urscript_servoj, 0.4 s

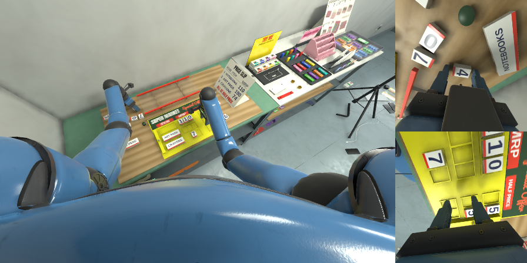R joints -22 22 90 0 -112 82, 524 -31 889, 0 1 -100, 86 50 1, 47. L joints 26 42 49 9 -86 117, 636 452 849, 14 -10 -98, 60 80 0, 54. Torso joints 686. Base. Camera 93 2 1591, 44 1 -90, 3 -100 0
servoj([-0.3921, 0.3857, 1.5694, 0.0039, -1.9484, 1.4359]) # right
rq_move(128) # right
servoj([0.4598, 0.7255, 0.8546, 0.1564, -1.5016, 2.0342]) # left
rq_move(109) # left
set_torso([0.686])
set_base([0.000, 0.000, 0.0000])

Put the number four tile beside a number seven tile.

servoj([0.4599, 0.7254, 0.8557, 0.1565, -1.5026, 2.0343]) # left
rq_move(174) # left
set_base([0.000, 0.000, -0.0004])
